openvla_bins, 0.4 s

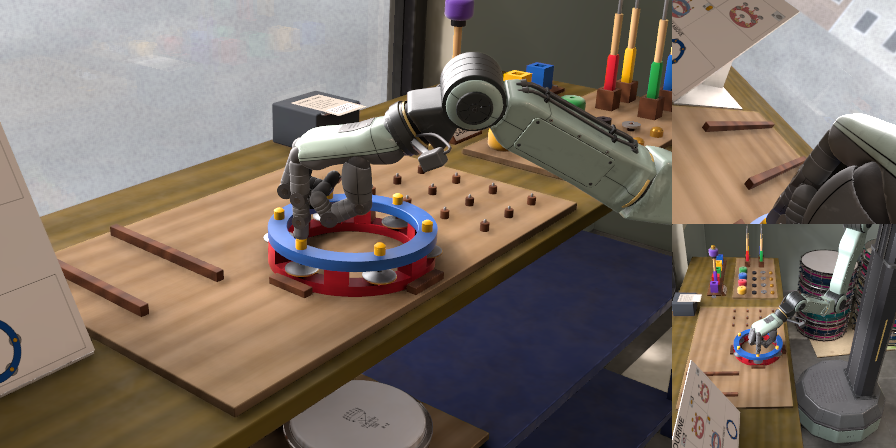R -38 4 1132, -32 84 44, -92 -39 7, 0, tips 27 53 96, 23 58 149, 8 52 89, -13 48 80. Camera 1320, 1 -92 -40

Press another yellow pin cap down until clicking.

130 112 120 128 128 128 0 128 128 128 128 128 128 128 128 128 128 128 128
